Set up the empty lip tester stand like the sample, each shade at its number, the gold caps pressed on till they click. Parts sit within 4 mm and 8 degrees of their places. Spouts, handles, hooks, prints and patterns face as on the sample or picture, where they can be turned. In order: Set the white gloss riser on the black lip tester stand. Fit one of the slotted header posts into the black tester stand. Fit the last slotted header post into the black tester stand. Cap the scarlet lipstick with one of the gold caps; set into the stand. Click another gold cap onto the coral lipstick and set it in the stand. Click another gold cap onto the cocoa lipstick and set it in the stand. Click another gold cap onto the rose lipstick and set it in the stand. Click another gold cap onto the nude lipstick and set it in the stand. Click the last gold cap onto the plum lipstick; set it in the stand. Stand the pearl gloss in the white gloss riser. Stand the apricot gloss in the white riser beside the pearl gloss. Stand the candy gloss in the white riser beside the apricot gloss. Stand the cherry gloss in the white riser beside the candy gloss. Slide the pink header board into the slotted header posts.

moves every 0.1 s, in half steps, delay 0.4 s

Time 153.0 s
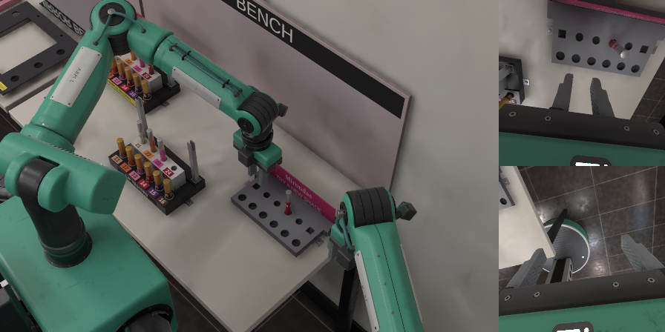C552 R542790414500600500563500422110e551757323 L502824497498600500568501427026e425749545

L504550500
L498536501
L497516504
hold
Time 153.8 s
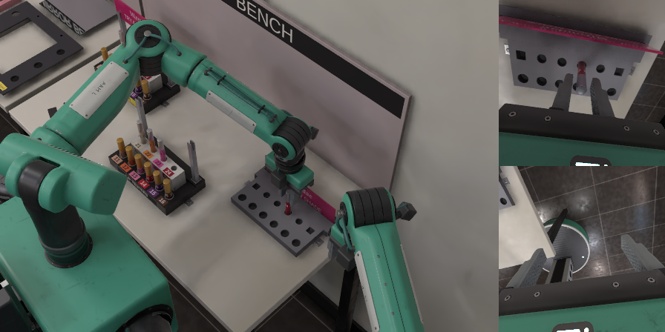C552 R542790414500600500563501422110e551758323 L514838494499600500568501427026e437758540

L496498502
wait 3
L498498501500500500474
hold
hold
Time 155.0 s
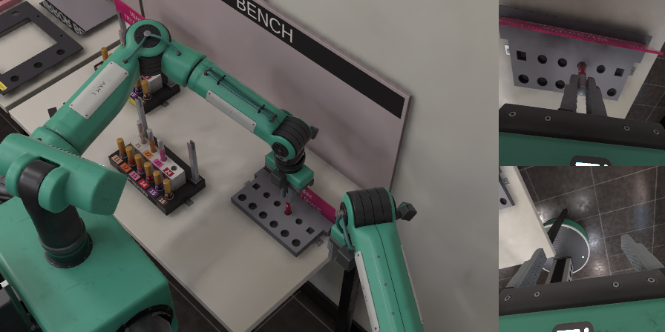C552 R542790414500600500563501422110e551758323 L514838494499600500568501427012e437758540

L430462499e450476525
L406470505e433476531
L393476509
L391478514
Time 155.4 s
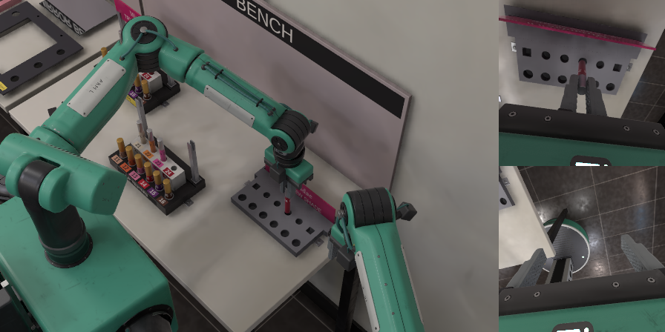C552 R542790414499600500563501422110e551757323 L512830494499600501568501427012e433752541

L393478523
L394480529
L395482537e390496526
L397482545
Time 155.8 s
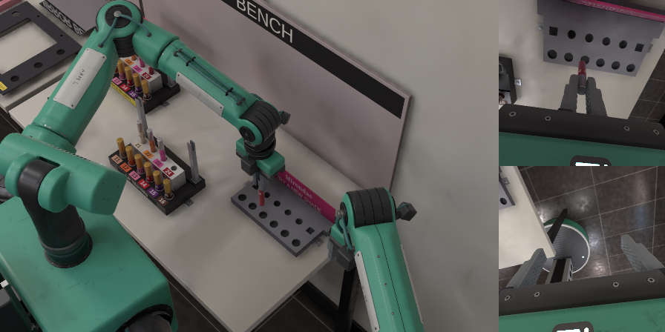C552 R542790414500600500563501422110e551757323 L492824495500600501568501427012e416748549

L401484552
L403486557
L410488561
L420494563e386524495
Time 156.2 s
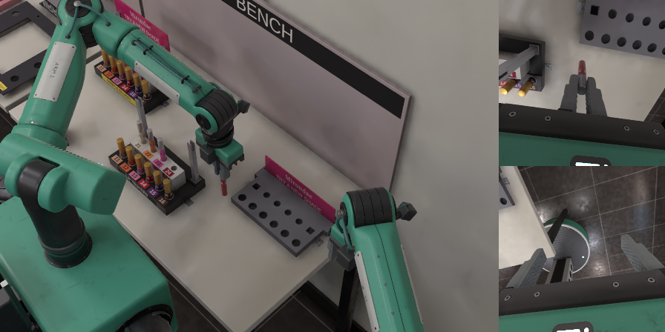C552 R542790414499600500563501422110e551758323 L470820502500600501568500427012e392748554

L437504552
L461516533
L482518518
hold
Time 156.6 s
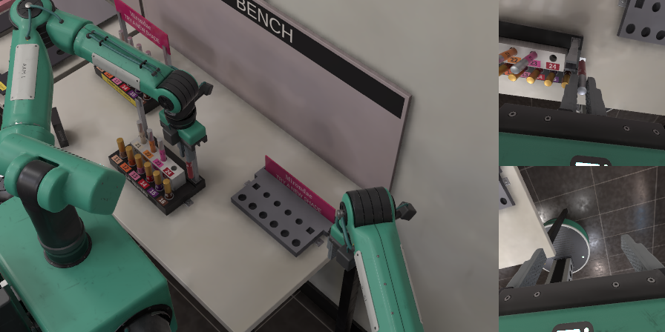C552 R542790414500600500563501422110e551758324 L453818512500600500568500427012e372752556

L498500501
hold
hold
L499502498
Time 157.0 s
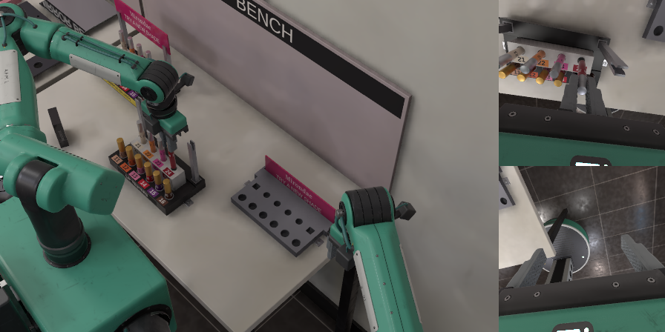C552 R542790414500600500563500422110e551758324 L443820520499600500568501427012e358756554

L499506498
L499512498
L499516498
L497518499
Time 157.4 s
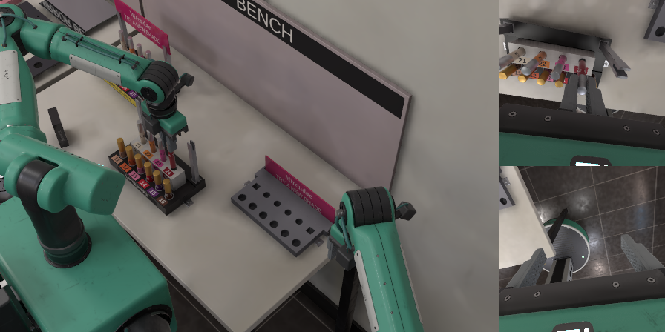C552 R542790414500600500563500422110e551758324 L443820521499600500568501427012e358757554

L497516499
L497516499
L499516498
L499510498
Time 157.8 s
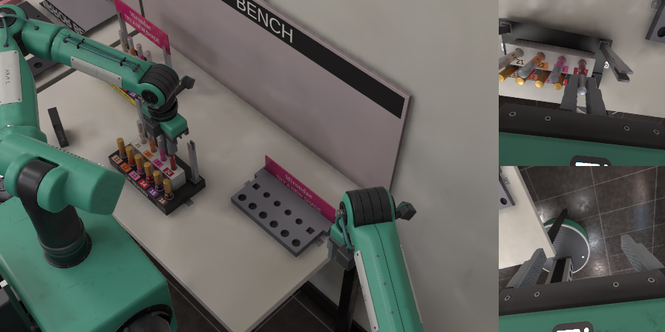C552 R542790414500600500563500422110e551758324 L444824520499600500568501427012e359758555

hold
hold
L497500499500500500516
hold
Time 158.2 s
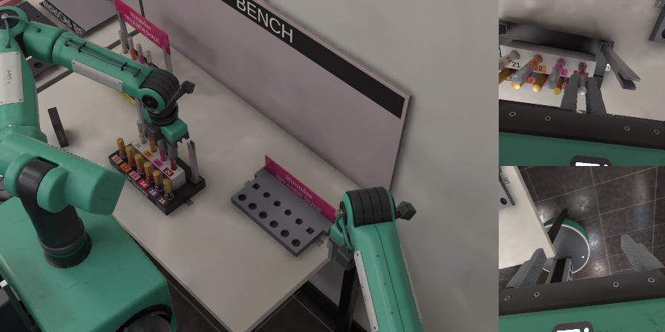C552 R542790414500600500563500422110e551758324 L444827520499600500568501427012e359759555

hold
L499498498
L499494498
L499476498
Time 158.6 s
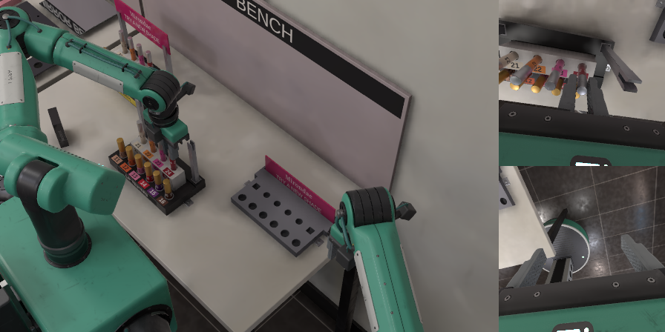C552 R542790414500600500563500422110e551758324 L443828520499600500568501427028e359759555

L499454498
L505430497500504500500
L515416495500510500500e514464497
L536430491500520500500e538460501
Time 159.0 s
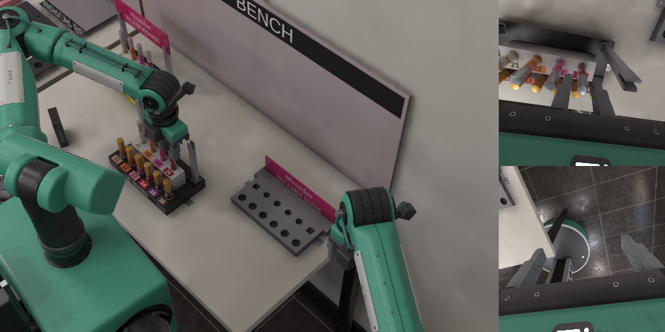C552 R542790414500600500563500422110e551758324 L443826520499600500568501427028e359759555

L553458489500530500500e560466503
L561482487500536500500e570476505
L561496487500536500500e572484504
L561506487499536498500e571490503
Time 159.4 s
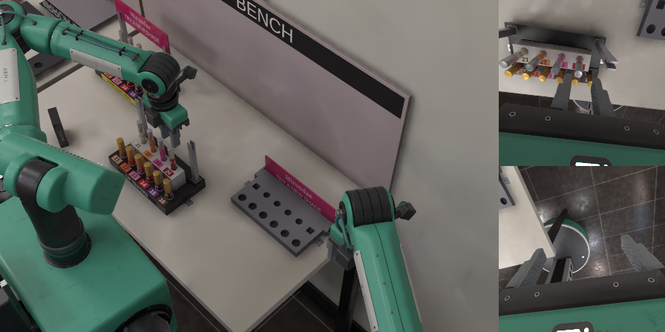C552 R541790414500600500563500422110e551757324 L447811520499600500562501422028e362752554

L561510487499538498500
L561514487502538499500
L561518487502536499500
L562520489499536498500
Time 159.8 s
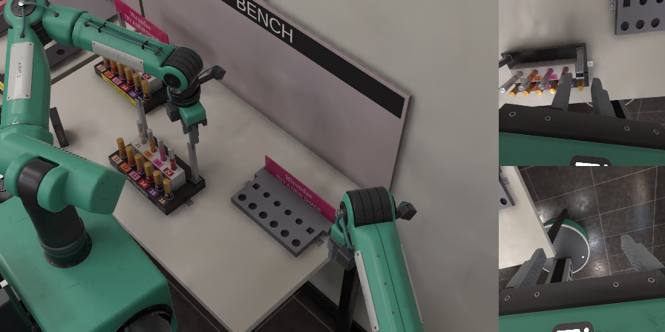C552 R542790414500600500563500422110e551757324 L459809518499600500543501410028e373748555

L562522489499536498500
L559524488500536500500
L561524487502536499500e566506489
L561524487501538497500
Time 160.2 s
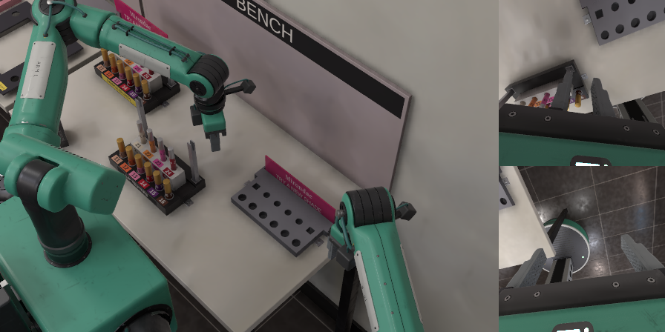C552 R542790414500600500563500422110e551757324 L474813515499600500513500401028e392749555

L559524488499538498500
L560526490500536500500
L560526490502536499500
L561526487501536497500
